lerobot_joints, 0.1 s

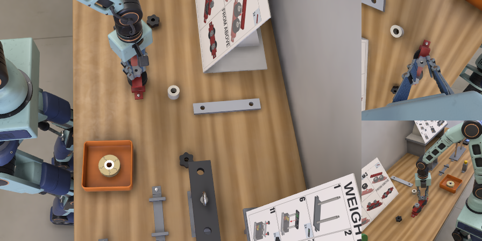R joints -12 13 -1 130 1 36 66, 374 68 70, 0 0 -100, -82 -57 0, 29. Torso joints 374. Base. Camera 426 -569 1183, 5 39 -92, 100 -10 1
{"j1.pos": -12.0, "j2.pos": 13.2, "j3.pos": -0.9, "j4.pos": 130.5, "j5.pos": 0.5, "j6.pos": 36.3, "j7.pos": 65.8, "grip.pos": 21, "t1.pos": 374.4, "forward.pos": 0.0, "left.pos": 0.0, "turn_left.pos": 0.0}

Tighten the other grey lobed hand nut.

{"j1.pos": -14.8, "j2.pos": 13.1, "j3.pos": -3.7, "j4.pos": 130.5, "j5.pos": 1.2, "j6.pos": 36.2, "j7.pos": 80.4, "grip.pos": 0, "t1.pos": 374.5, "forward.pos": 0.0, "left.pos": 0.1, "turn_left.pos": 0.0}
